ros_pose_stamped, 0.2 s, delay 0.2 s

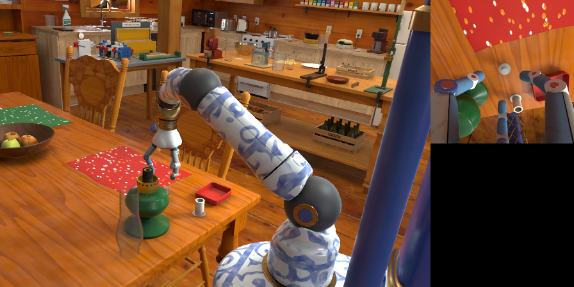R 570 -248 112, 1 0 -100, -83 -56 -1, 70, tips 0 -44 147, 37 21 147, -37 21 147. Base. Camera -32 684 654, 39 -84 -37, -89 -45 8
pose: {position: {x: 0.5698, y: -0.2481, z: 0.1121}, orientation: {x: -0.883, y: 0.470, z: -0.002, w: 0.003}}
gripper: {position: 0.0701}
thumb: {thumb_x: 0.0000, thumb_y: -0.0436, thumb_z: 0.1466}
index: {index_x: 0.0372, index_y: 0.0213, index_z: 0.1466}
middle: {middle_x: -0.0371, middle_y: 0.0213, middle_z: 0.1467}
base: {forward: 0.0000, left: 0.0000, turn_left: 0.000}

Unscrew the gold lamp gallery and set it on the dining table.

pose: {position: {x: 0.5547, y: -0.1920, z: 0.2029}, orientation: {x: -0.797, y: 0.604, z: 0.003, w: 0.001}}
gripper: {position: 0.0917}
thumb: {thumb_x: 0.0000, thumb_y: -0.0533, thumb_z: 0.1467}
index: {index_x: 0.0466, index_y: 0.0267, index_z: 0.1466}
middle: {middle_x: -0.0465, middle_y: 0.0267, middle_z: 0.1467}
base: {forward: 0.0001, left: -0.0001, turn_left: 0.000}
